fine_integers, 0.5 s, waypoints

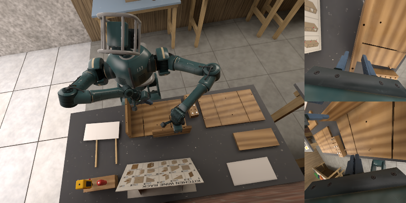R 260 91 184, 4 58 -82, -4 -81 -58, 2. L 442 227 134, 1 0 -100, -100 4 -1, 39. Base. Camera 763 111 1105, -49 -1 -87, 13 99 -8
25981,9071,18410,-25248,712,-286,242,44189,22738,13426,-21733,22627,-65,3943,0,0,0

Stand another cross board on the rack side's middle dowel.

25974,9069,18353,-25252,712,-283,621,44403,27799,5248,-21842,22527,-53,3640,1,0,0
